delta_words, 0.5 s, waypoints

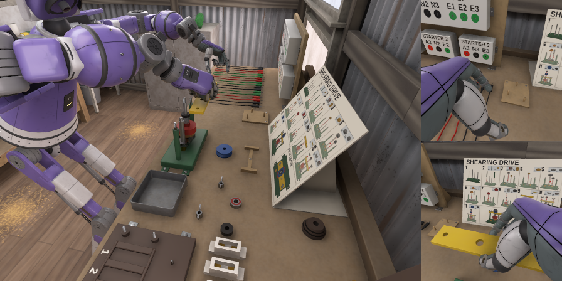R -20 308 673, 13 82 56, 98 0 -21, 21, tips 16 22 124, 16 71 125, 6 45 63, -10 43 56. L 33 351 1022, 16 82 -55, -96 0 -29, 43, tips 15 -7 124, 15 -86 125, 7 -44 74, -10 -40 66. Base. Camera 529, 0 58 82, 100 0 0

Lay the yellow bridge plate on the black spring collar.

R left 69 down 10 away 21 tipaway 0 close 15t503522494i502478494m500500500r500500500 L right 0 tipaway 0 open 1t500500500i500500500m500500500r500500499 B500500500
